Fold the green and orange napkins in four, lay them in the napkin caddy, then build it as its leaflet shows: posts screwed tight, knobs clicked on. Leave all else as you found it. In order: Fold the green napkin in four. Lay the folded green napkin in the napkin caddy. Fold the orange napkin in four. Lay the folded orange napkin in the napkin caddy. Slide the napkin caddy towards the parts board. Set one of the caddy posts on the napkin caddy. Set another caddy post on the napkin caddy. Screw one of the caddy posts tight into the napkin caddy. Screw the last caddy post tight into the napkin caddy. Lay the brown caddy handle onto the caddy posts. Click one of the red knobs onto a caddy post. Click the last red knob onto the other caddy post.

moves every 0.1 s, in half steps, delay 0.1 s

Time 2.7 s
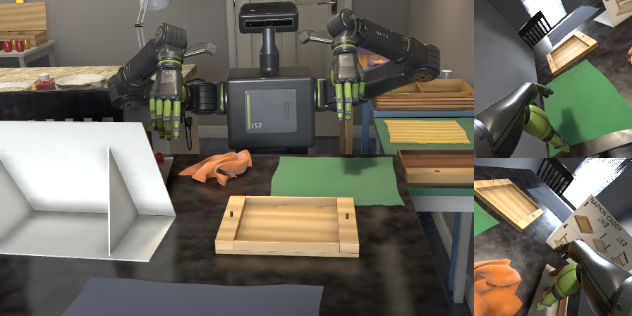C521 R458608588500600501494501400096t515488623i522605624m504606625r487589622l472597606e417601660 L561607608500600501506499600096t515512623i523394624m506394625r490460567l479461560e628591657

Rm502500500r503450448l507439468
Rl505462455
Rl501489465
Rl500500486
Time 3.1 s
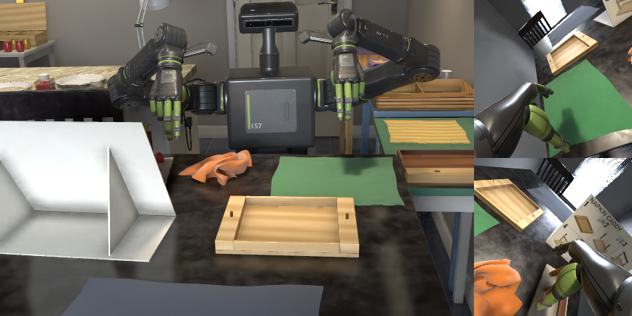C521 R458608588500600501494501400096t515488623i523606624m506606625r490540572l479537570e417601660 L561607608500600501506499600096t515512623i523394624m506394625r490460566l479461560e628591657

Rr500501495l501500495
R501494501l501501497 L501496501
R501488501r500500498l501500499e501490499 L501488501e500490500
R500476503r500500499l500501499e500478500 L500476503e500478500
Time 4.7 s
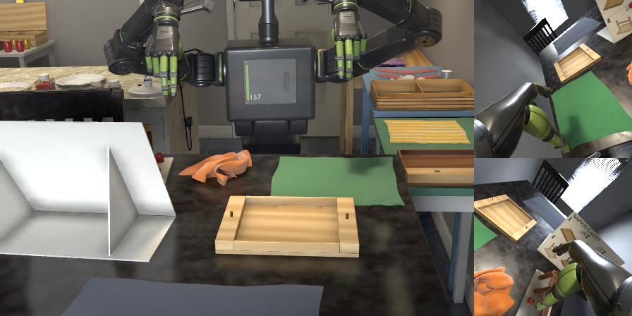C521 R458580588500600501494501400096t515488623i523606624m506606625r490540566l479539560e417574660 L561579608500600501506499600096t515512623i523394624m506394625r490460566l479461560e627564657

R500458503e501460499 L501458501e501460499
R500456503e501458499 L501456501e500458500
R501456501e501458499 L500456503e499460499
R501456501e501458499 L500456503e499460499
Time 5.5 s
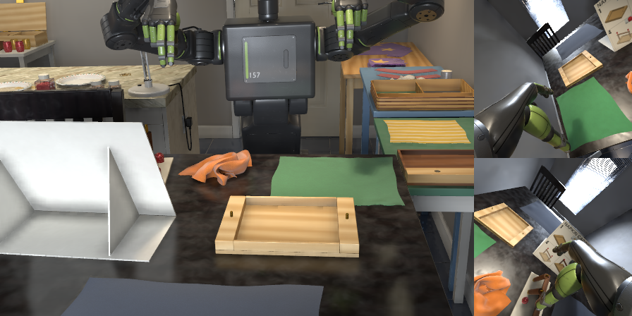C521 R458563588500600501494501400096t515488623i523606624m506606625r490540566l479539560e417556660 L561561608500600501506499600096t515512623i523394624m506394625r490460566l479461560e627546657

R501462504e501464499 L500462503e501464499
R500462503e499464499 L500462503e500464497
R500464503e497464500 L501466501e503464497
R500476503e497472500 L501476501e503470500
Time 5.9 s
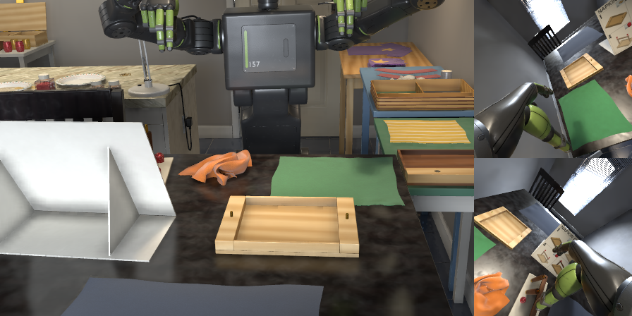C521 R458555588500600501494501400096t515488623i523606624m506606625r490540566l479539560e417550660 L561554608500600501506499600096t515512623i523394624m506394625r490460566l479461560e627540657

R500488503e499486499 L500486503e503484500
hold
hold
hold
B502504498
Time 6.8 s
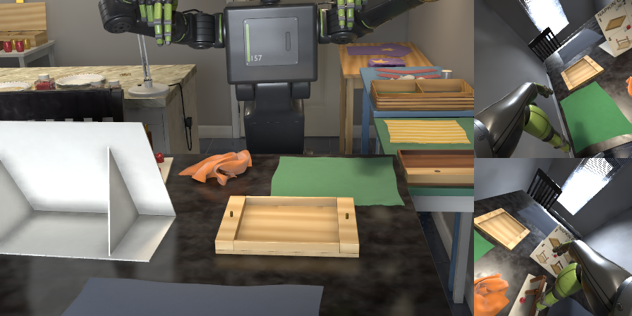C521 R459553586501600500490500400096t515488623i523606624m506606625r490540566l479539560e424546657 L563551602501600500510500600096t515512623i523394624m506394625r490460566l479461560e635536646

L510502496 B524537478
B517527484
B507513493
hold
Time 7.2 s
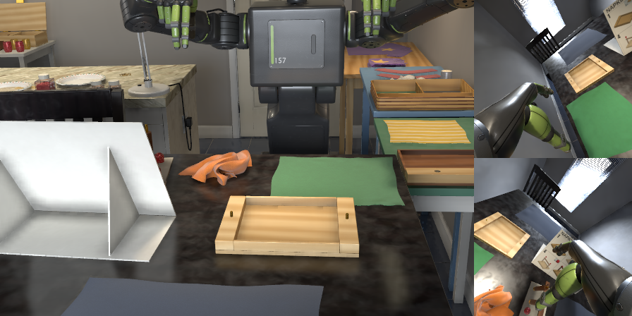C521 R469554577499600501485501401096t515488623i523606624m506606625r490540566l479539560e432546655 L574553587499600502515499599096t515512623i523394624m506394625r490460566l479461560e642536632

hold
hold
hold
hold
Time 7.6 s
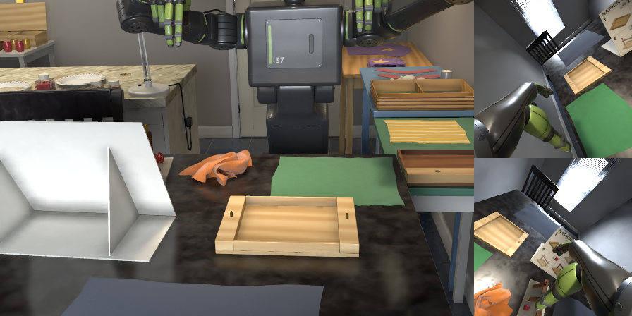C521 R465553581501600500485500401096t515488623i523606624m506606625r490540566l479539560e431546655 L569551591501600500515500599096t515512623i523394624m506394625r490460566l479461560e642536633

hold
hold
hold
hold
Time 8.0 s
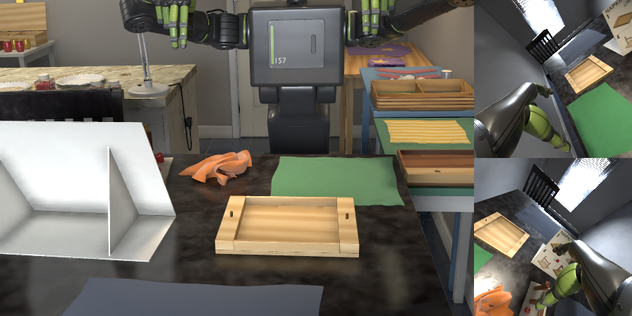C521 R467554578500600501485501401096t515488623i523606624m506606625r490540566l479539560e432546654 L572552589500600501515499599096t515512623i523394624m506394625r490460566l479461560e642536633

R514518509t500504501i500494501m500495500 L503518503t500496501i500506501m500505500
R535540507500498500500t500512501i500485501m500488500 L510542496500502500500t500488501i500515501m500512500
R554560509i501486501m500488500 L516562493i501514501m500512500
R562568514500498500500t500513500i501489500m500488500 L518570493500502500500t500487500i501511500m500512500
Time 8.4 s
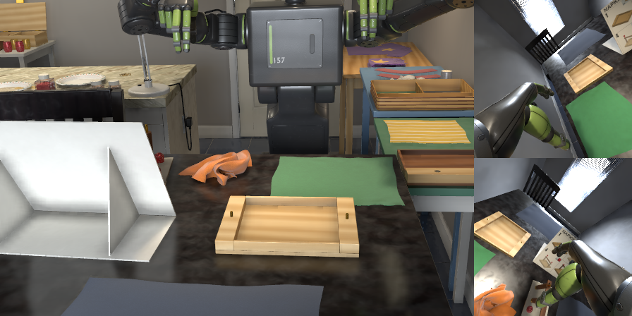C521 R471559580500600500486500401085t515496624i523594626m506598625r490540566l479539560e431550654 L572558589500600501516499599085t515504624i523406626m506402625r490460566l479461560e645540633

R566572519500496500500t500512500i500489500m500488500 L518574496500504500500t500488500i500511500m500512500
R565574520500496500500t500513500i500489500m500488500 L517576497t500487500i500511500m500512500
R564574519t500513500i500489500m500488500 L516576499500502500500t500487500i500511500m500512500e527538510
R562574517499496499500t500510500i500495500m500490500 L516574496500502500500t500497500i500501500m500501500e527534513
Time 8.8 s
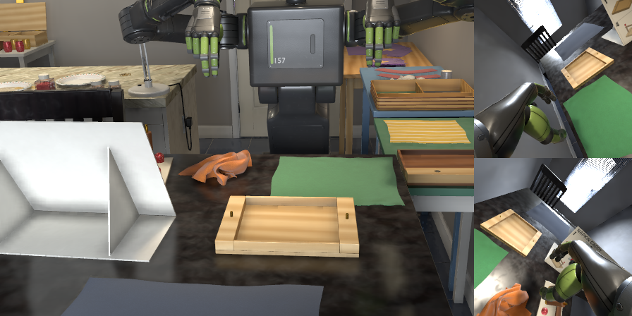C521 R484574583500600500488500401059t515509624i524582626m506585625r490540566l479539560e432555652 L576573587500600501517499598059t515491624i524418626m506415625r490460566l479461560e650548634

R564574516t500503500i500495500m500495500 L517574494499504501500t501487499i499506499m500506499r500500498l500499498e521534513
R564572516t500502500m500497500 L516576496t500497500i500503500m500505500r499500500l500499500
R565574517500496500500 L516576496500502500500t500497500m500505500r500500501
R564574519t500510499i499494499m500494499r500500498l500500498 L516576496499502499500t500496500i500503500m500502500r500500501l501500500
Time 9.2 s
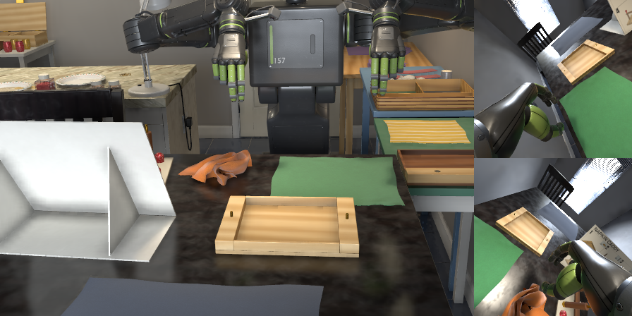C521 R499592586500600500490500401042t515517624i524574626m506575625r490540566l479539560e437563646 L580592586500600500520500598040t516480624i523425625m506424625r490460566l478461559e656557637

R562574517501496499500t500503500i500498500m500498500r500500499l500500499 L516576496499504499500t501483497i499509498m500507498r500500497l501500498
R562574517t500499500i500502500m500501500r500500501 L516576496t499501500i500499500m501501500r500500499l500501500
R562574517499498499500r500500501l500500501 L516576496500502500500t499506501i500497501r500500501
R562572517499496499500i500502500 L516574496500502500500i501495501m500497501l500500501e510522510
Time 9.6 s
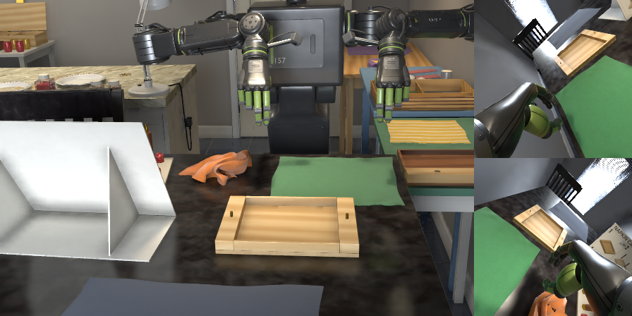C521 R512607589500600501492501400036t515522624i524572625m506573625r490540566l479539559e442568641 L583606584500600500522500598026t516471623i523431625m506429624r490460564l479461558e659563639

R554560514 L513562499r500500501
R538546510 L510546499497502500500
R518524507 L503526500
L499506501
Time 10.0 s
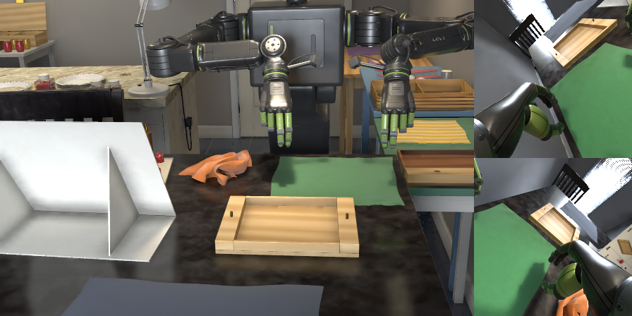C521 R524621592500600500494500400040t515519624i524574625m506575625r490540566l479539560e451576636 L586621583500600500523500597039t515480625i524426626m506426625r490460566l479461559e661568641

R499498504 L497496503500500500500
hold
R497506503 L497504503
R497540506 L490538507
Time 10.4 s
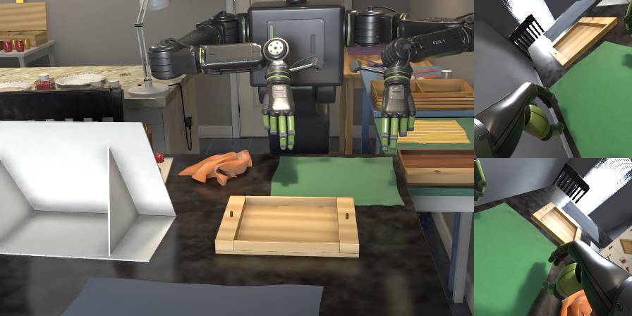C521 R524621592500600500494500400040t515519624i524574625m506575625r490540566l479539560e451576636 L586622583500600500523500597039t515480625i524426626m506426625r490460566l479461559e661568641

R494574508 L483574511
R494574508 L483576511
R494554506 L490556507
R496542504 L494542506
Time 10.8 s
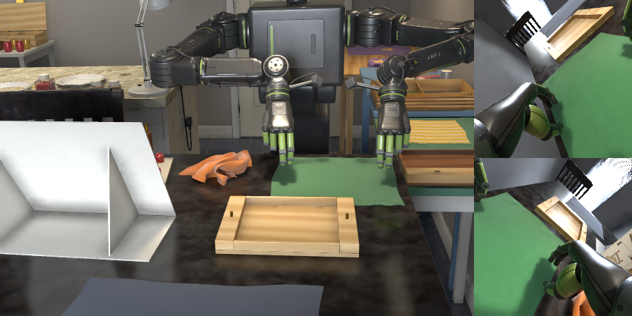C521 R523635593500600500494500400040t515519624i524574625m506575625r490540566l479539560e450584637 L583635584500600500523500597039t515480625i524426626m506426625r490460566l479461559e658574639

R499532504 L500532506
R500516503 L500516503
L499504501
hold
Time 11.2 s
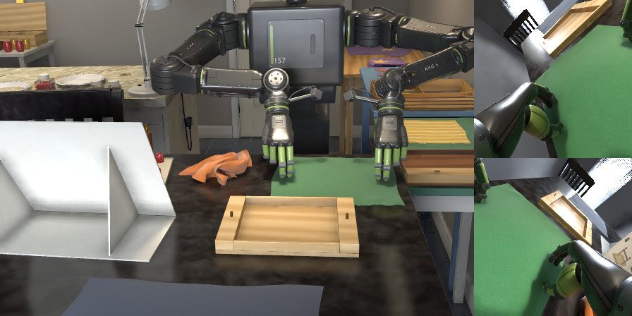C521 R523641594500600500494500400040t515519624i524574625m506575625r490540566l479539560e450586638 L583641584500600500523500597040t515481625i524426626m506426625r490460566l479461559e658576638

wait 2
R499498501
Lt501500499
R497496503
Li499500500
Lt501499500
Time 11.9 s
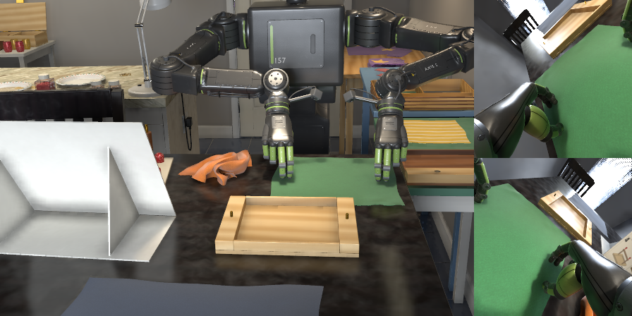C521 R523641594500600500494500400040t515519624i524574625m506575625r490540566l479539560e450586638 L583641584500600499523501597040t515481624i524426625m506426625r490460566l479461559e658576638

R499498501
Lt500500501
R499502501 Li500499500
R499506501
R499506501
hold
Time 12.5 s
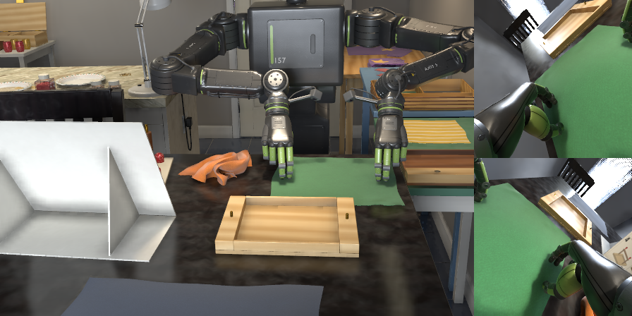C521 R523642594500600500494500400040t515519624i524574625m506575625r490540566l479539560e450586638 L583641584500600500523500597039t515480624i523425625m506426625r490460566l479461559e658576638

R500500503
hold
Rt500501500
Rt500505500i500495500m500495500 Lt500495500i501505500m500505500
R499502501 L500504503
Rt500505500i500495500 Lt500495500i500505500m500505500
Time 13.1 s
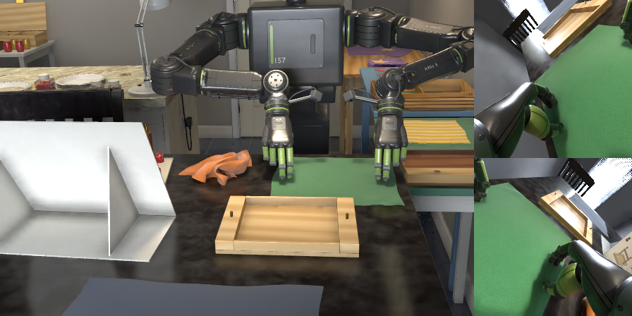C521 R523642594500600500494500400034t515522624i524571625m506571625r490540566l479539560e450587638 L583641585500600500523500597034t515479625i524429625m506430625r490460566l479461559e658576638

R497504503t500504500i500495500m500495500 Lt500495500i500505500m500505500
Rt500504500i500495500 Lt500495500i500505500m500505500
Rt500504500i500494500m500495500 Lt500494500i500505500m500505500
Rt500505500i500494500m500495500 Lt500494500i500505500m500505500
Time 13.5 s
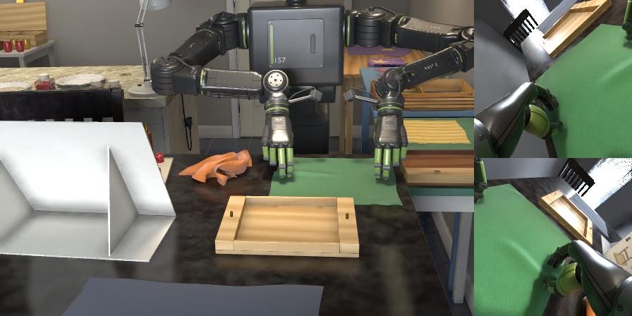C521 R523642594500600500494500400026t515525624i524565626m506566625r490540566l479539560e450587638 L583641585500600500523500597026t515476625i524435625m506436625r490460566l479461559e658576638

Rt500505500i500494500m500495500 Lt500493499i500505500m500505500
R499504501t500505500i500494500m500495500 Lt501492499i500505500m500505500
Rt500506500i500493500m500495500 Li500505500m500505500
Rt500506500i500493500m500495500 Lt501495500i500505500m500505500
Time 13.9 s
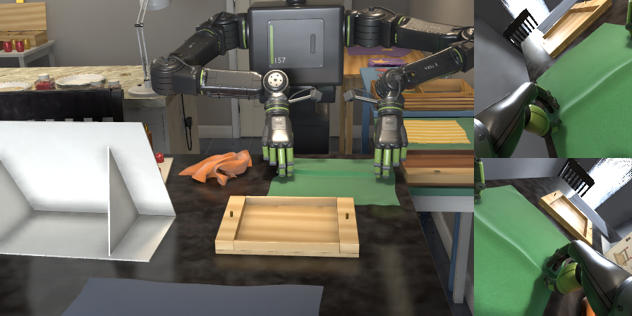C521 R523642593501600500494500400017t515528625i524560626m506560625r490540566l479539560e450587638 L583641584500600500523500597015t515471624i524440626m506441625r490460566l479461559e658576638

Rt500506500i500493499m500495500 Lt500495500i500506500m500505500
Rt500507500i500492499m500495500 Lt500495500i500506500m500505500
Rt500507500i499492499m500495500 Lt500493500i499507500m500505500
Rt500508500i499494499m500495500 Lt500493500i499508499m500505500
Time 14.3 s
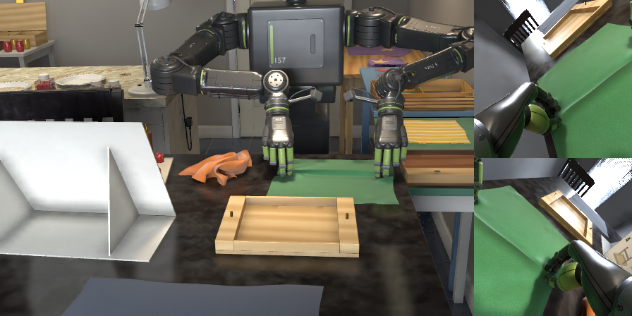C521 R523642594501600500494500400004t515534625i524552626m506554626r490540566l479539560e450587638 L583641584500600499523501597007t515468625i525444627m506447625r490460566l479461559e658576638

Rt500508499m500495500 Lt500492499i499509498m500505500
Rt500504499m500494500 Lt501490497i499506498m500503498
Rt501512496i499497499m500496498 Lt502478492i497510496m499509495r500500497l500500498
R497500497t502526490i497491496m499491494r500500497l500501498 L500500497t504469485i495514493m498513491l501500497
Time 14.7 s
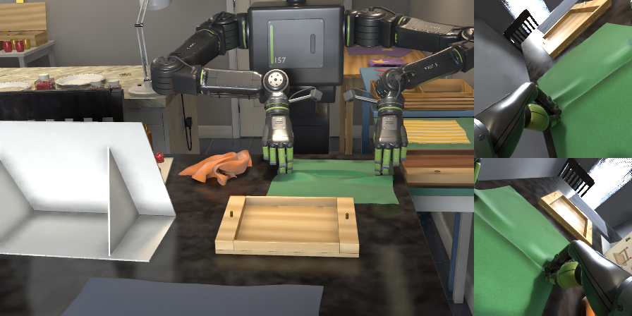C521 R523642593500600500494500400000t515536626i524548625m506550626r490540566l479539560e450586638 L583641585500600500523500597000t515460624i524453625m506453624r490460566l479461559e658576638

R497484492t504537482i495485493m498486490l501500497 L499484490t504468483i494515492m499514491r500500497
R496466484t504538481i495485493m498484490r500500497l501501497 L494468483r500500497l501499497e493480490
R496456482r500500497l501501498 L493458482t504471485m498513492r500500497
R494456483r500500497l500500498 L494458483i494514493r500500497l500500498
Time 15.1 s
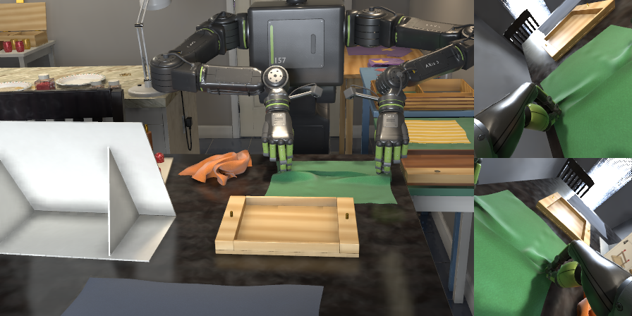C521 R523636590500600500494500400000t515542624i523545624m507551625r490540562l479540556e450583637 L582636581500600500523500597000t515456622i524454624m505454623r490460561l479460555e657573637

R496458482r500500497l500500498 L496460482r500500497l500500498
R497464486r500500497l500500498 L496466484t503478489i495510495m499508494l500500498
R499480493l500501498 L496482493t503477488m499509493r500499498l500499498
Rr500501497l500501498 Lt504474486i496514493m499510493r500499498l500499498
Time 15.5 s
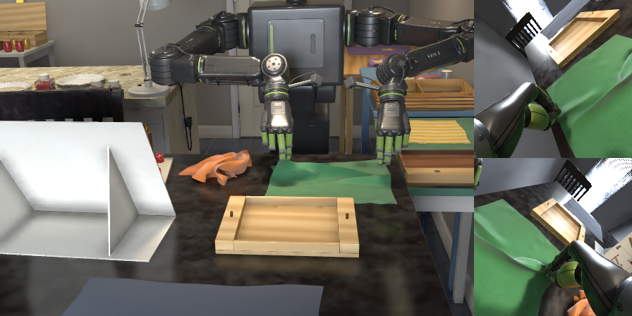C521 R522630587500600500494500400000t515542624i523545624m507551625r490540559l479540554e451579636 L582630578500600500523500597000t515456623i522451625m506454623r490460559l479460553e656571636

Rl500501498 Lt503482491i500511495m499506496r500499497l500499498
Rl500501498 Lt502491496i501506497m500502499l500499498
Rr499501499 Lt500501499i501500500m501498501r500499497l500499498
Lt500504500i501499500m502497502r499498499l500499500
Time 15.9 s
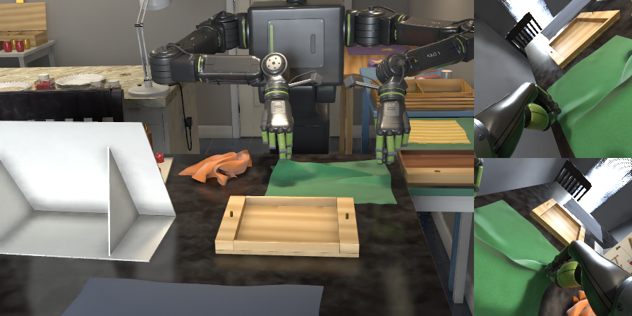C521 R523630587500600500494500400000t515542624i523545624m507551625r491541557l478542551e451579636 L582630578500600500523500597000t514455622i524450625m503453623r490459556l478458550e656571636

Rr499502499 L499496504r499499502l500500502
Lm500498501r500500504l501501503
Ll501502503
Lr500501503l501501502
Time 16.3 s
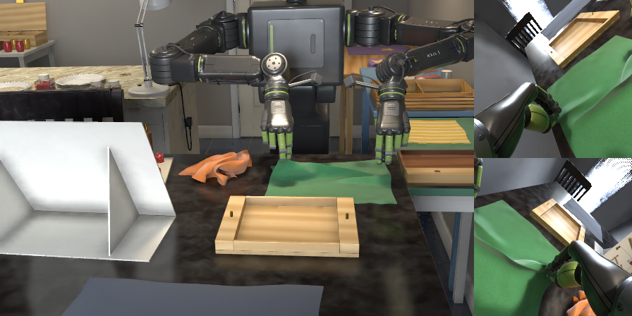C521 R523630587500600500494500400000t515542624i523545624m507551625r490543556l478542551e451579636 L582630578500600500523500597000t515458622i525450625m505450625r490458558l479459553e656571636

Ll500501502
Li499501500m500501500
hold
L497498506t499503501i500498501m500498501r500500501
L494500508t499512502i502488502m500486502r500500502l501500502
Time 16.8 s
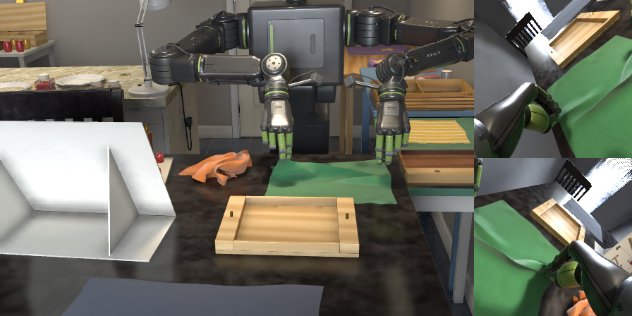C521 R523630587500600500494500400000t515542624i523545624m507551625r490543556l478542551e451579636 L582630578500600500523500597000t515458622i524450625m505451625r490459560l478460555e656571636

L494502511t499522502i501478501m500478501r500500503l501501504
L494504511t500521501i500480500m501478500r500499503
L494502511i499485499m501486499r500500502
L494502511i499493499r500500502l500500502
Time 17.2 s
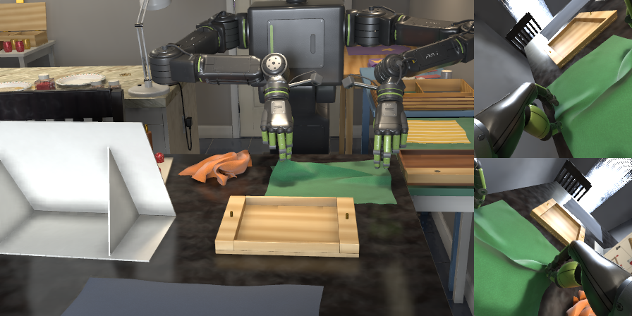C521 R523630587500600500494500400000t515542624i523545624m507551625r490543556l478542551e451579636 L581631580500600500523500597039t514481624i525427626m505426626r490459564l479461558e656571636

L494502511
L494502511r500501501
L494502511t501500501i499500500m501500500r500501501
L493502513
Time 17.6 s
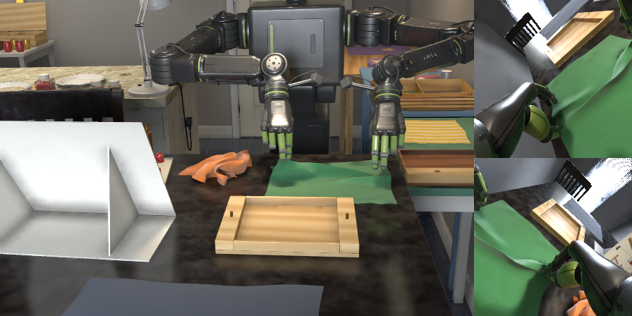C521 R523630587500600500494500400000t515542624i523545624m507551625r490543556l478542551e451579636 L580632582500600500523500597044t514483624i524424626m506424625r490460566l479461560e656572636

hold
L497500506
hold
hold
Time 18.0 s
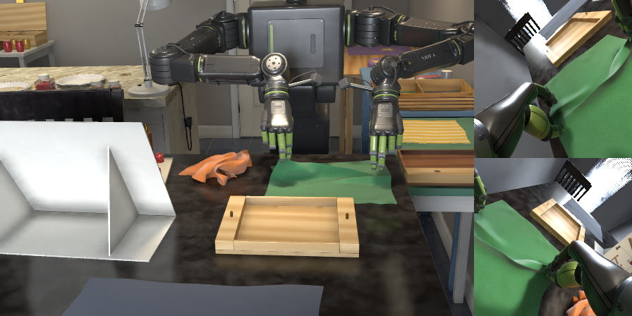C521 R523630587500600500494500400000t515542624i523545624m507551625r490543556l478542551e451579636 L579632583500600500523500597043t515483625i523424626m507424625r490460566l479461560e656572636

L499498501
L499510501
L497522503
L497526503
L499526501
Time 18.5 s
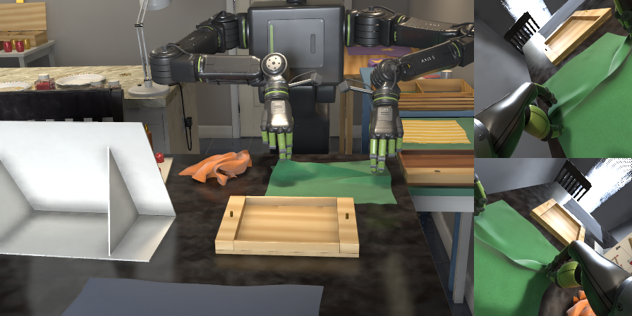C521 R523630587500600500494500400000t515542624i523545624m507551625r490543556l478542551e451579636 L579635583500600500523500597043t515483625i523424626m507424625r490460566l479461560e656574635

L500526503
L499524504
L499514504
L500504503
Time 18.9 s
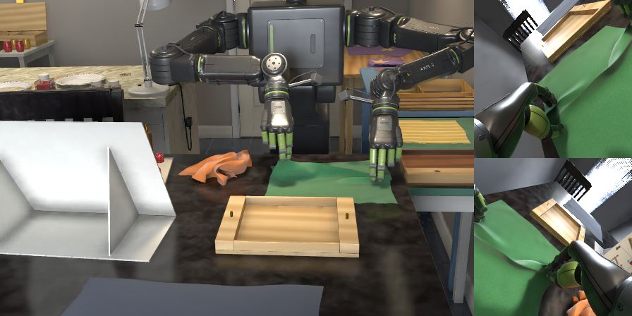C521 R523630587500600500494500400000t515542624i523545624m507551625r490543556l478542551e451579636 L579641583500600500523501597044t514483625i523424626m507424625r490460566l479461560e655576635

Lt501499500
hold
Lt501494500i500506500m500505500
R499498501
Li500506500m500505500
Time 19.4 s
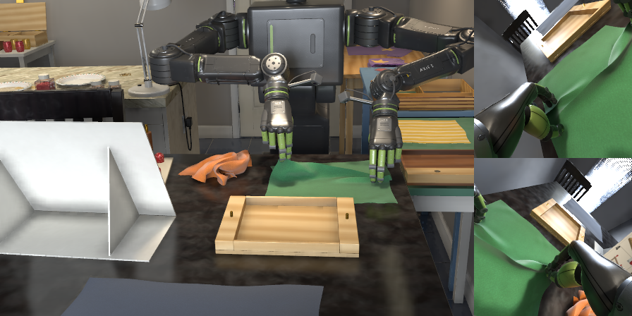C521 R522630587500600500494500400000t515542624i523545624m507551625r490543556l478542551e451579636 L579641583500600500523500597040t515482625i523427626m507427625r490460566l479461560e655576635

Lt500494500i500506500m500505500
Li500506500m500505500
Lt500494500i500507500m500505500
Lt500493500i500507500m500505500
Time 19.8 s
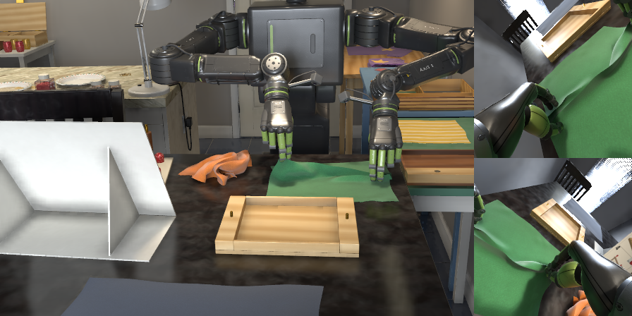C521 R522630587500600500494500400000t515542624i523545624m507551625r490543556l478542551e451579636 L579641583500600500523500597029t514478625i524434626m507433625r490460566l479461560e655576635

Lt501492500i500507500m500505500
Lt501492499i500507499m500506500
Lt501491499i500507499m500506500
Lt501491499i500506500m500506500
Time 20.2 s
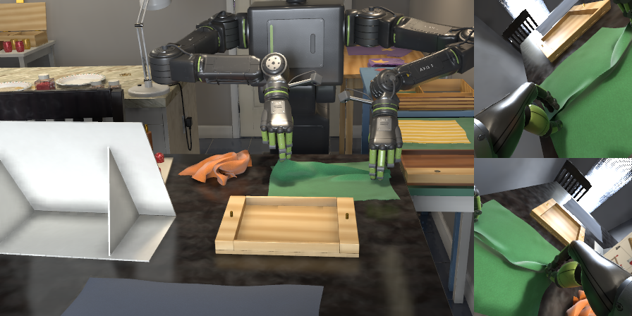C521 R522630587500600500494500400000t515542624i523545624m507551625r490543556l478542551e451579636 L579641583500600500523500597017t515473625i524442626m507440626r490460566l479461560e655576635

Li500505500m500506499
Lt500493500i500506500m500506500
Lt500493500i500506499m500505500
Lt500492499i500506499m500505500
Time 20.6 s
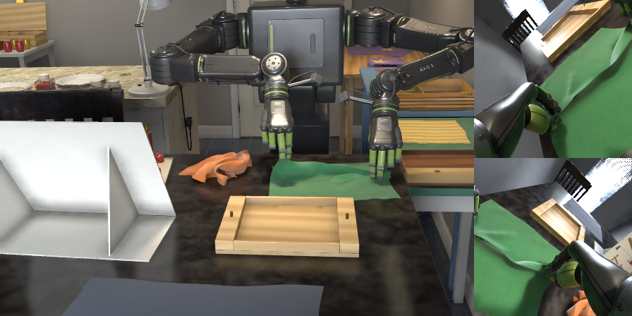C521 R522630587500600500494500400000t515542624i523545624m507551625r490543556l478542551e451579636 L579641583500600500523500597006t515469625i524448626m507446625r490460566l479461560e655576635

Lt500490499m500506500
Lt500492498i499502499m499503499
Lt502479493i497507497m499508495r500500499l500500498
Lt503466486i495512494m498514491r500500497
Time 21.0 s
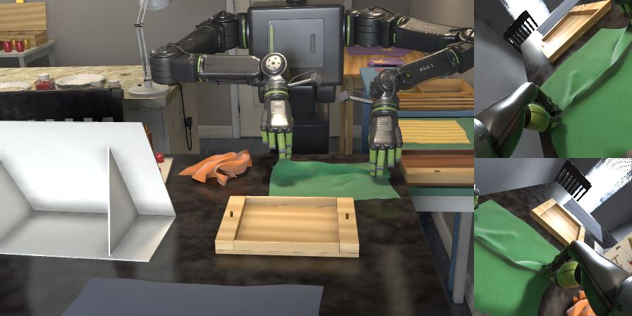C521 R522630587500600500494500400000t515542624i523545624m507551625r490543556l478542551e451579636 L579640583500600499523501597002t515468626i524452625m507449627r490460566l479461560e655576635

Lt505458480i494515492m497519489l501500497
Lr500500497
L500506503i493513493r500500497l501499497
Lm498514491r500500497
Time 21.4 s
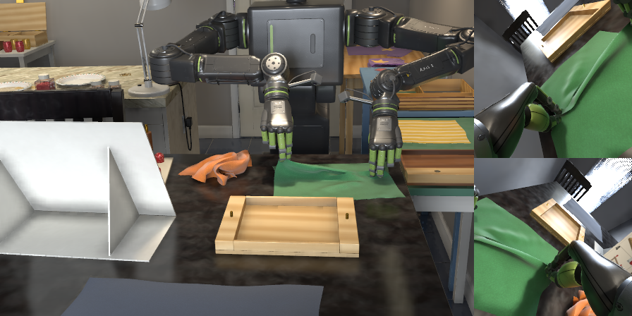C521 R522630587500600500494500400000t515542624i523545624m507551625r490543556l478542551e451579636 L579641583500600500523500597000t516464625i525454624m506453624r490460562l479461557e655576635

Lt504462481r500500497l500500498
Lr500500497l500500498
Ll500500498
L500504503r500499498l500499498
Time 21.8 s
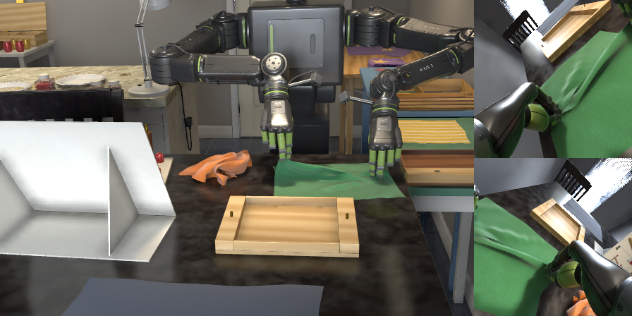C521 R522630587500600500494500400000t515542624i523545624m507551625r490543556l478542551e451579636 L579641583500600500523500597000t516464625i524453624m506453624r490460558l479460553e655576635

R499496501 L501494499
R499494499 L500484494r500499499l500499499
R499492499 L500468489r499499499l500499499e499478496
R497492500 L499458487e497474494
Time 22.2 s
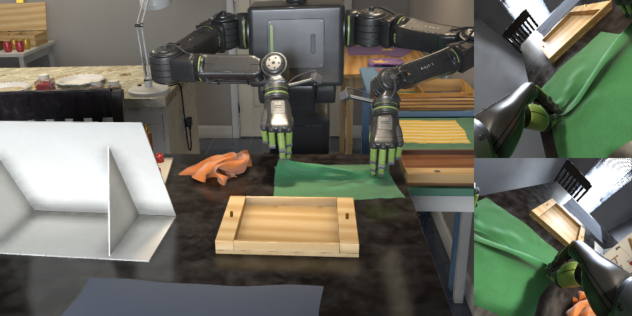C521 R522629586500600500494500400000t515542624i523545624m507551625r490543556l478542551e451579636 L579639582500600500523500597000t516463625i525453625m506453624r490459557l478459552e655576635

R497490500 L499454484r500499499l500499499e499478496
R497490500 L497456486r500499499e494486494
R499492501 L499462487r500498499
R500494500 L500470492
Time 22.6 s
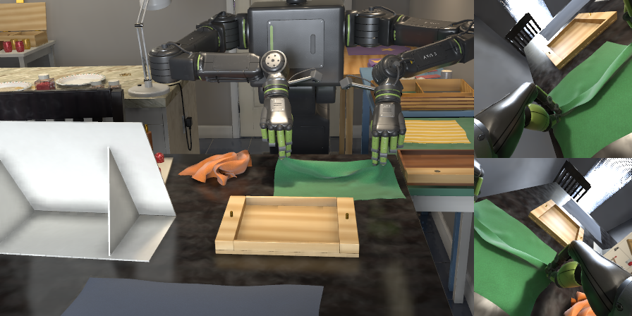C521 R522627586500600500494500400000t515542624i523545624m507551625r490543556l478542551e451578636 L579630578500600500523500597000t516463625i525453625m506453624r490458556l478458551e655571634

L499484496
hold
R497498503
hold
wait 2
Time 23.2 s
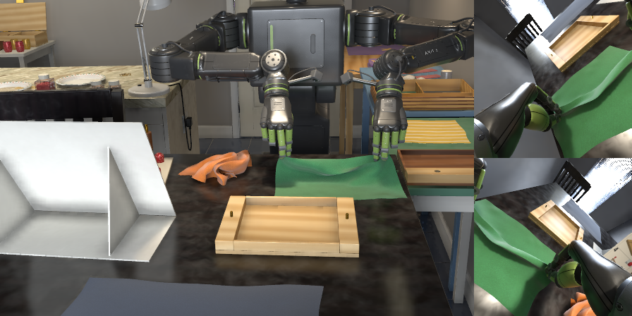C521 R522627585500600500494500400000t515542624i523545624m507551625r490543556l478542551e451578636 L580627577500600500523500597000t516463625i525453625m506453624r490457556l478458551e654570634

hold
R496482487 L497482486
R493466467 L494466469
R492452452 L492452452
R489446443 L490444442
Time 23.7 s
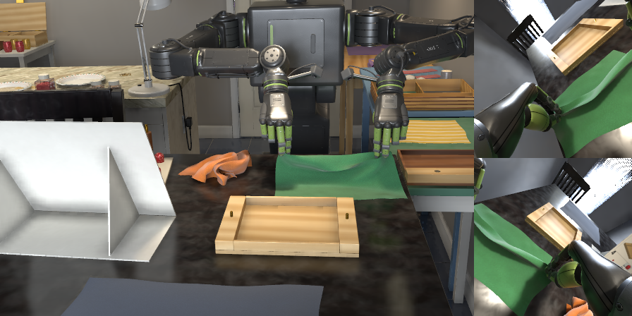C521 R521621579500600500494500400000t515542624i523545624m507551625r490543556l478542551e452574635 L579622571500600500523500597000t516463625i525453625m506453624r490457556l478458551e652568632

R487440439 L490438436
R487440439 L489438438
R489438441 L490438439499500499500e460472472
R487440439 L490438439e459470473
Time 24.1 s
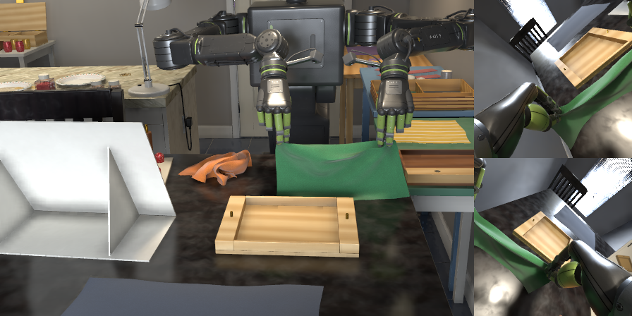C521 R519611567500600501494501400000t515542624i523545624m507551625r490543556l478542551e455569633 L577611558500600500523500597000t516463625i525453625m506453624r490457556l478458551e647564627

R489446443 L492444443
R490456453499500501500 L493456453
R494488480 L496488479
R500520511497500500500 L499520510
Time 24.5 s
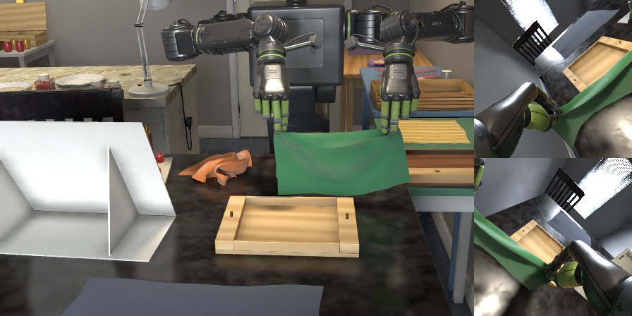C521 R517601555500600501494501400000t515542624i523545624m507551625r490543556l478542551e461563631 L576601547500600500523500597000t516463625i525453625m506453624r490457556l478458551e639559622

R503546537494500500500 L504546538496500501500
R504556552492500500500e469542511 L507558555493500501500e523518511
R507560564489500500500 L508562565489500503500e542528528
R508558568486500500500 L507556569484500504500
